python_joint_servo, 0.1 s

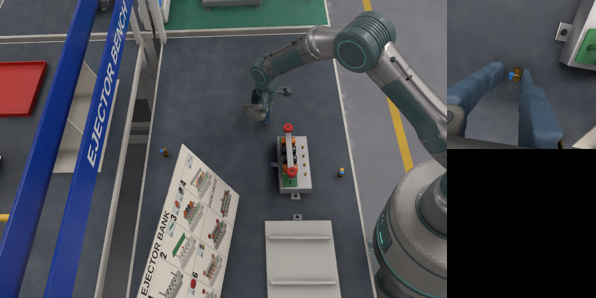R joints 32 54 86 0 40 -34, 559 -333 34, 0 0 -100, -3 100 0, 34. Torso joints 269. Base. Camera 469 581 1227, 15 -54 -83, -98 -18 -6
arm.servo_j([0.562, 0.934, 1.504, 0.000, 0.703, -0.593])
arm.gripper.move(0.034)
torso.move(0.269)
base.move(0.000, 0.000, 0.000)

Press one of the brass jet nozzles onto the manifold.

arm.servo_j([0.565, 0.944, 1.500, 0.000, 0.695, -0.596])
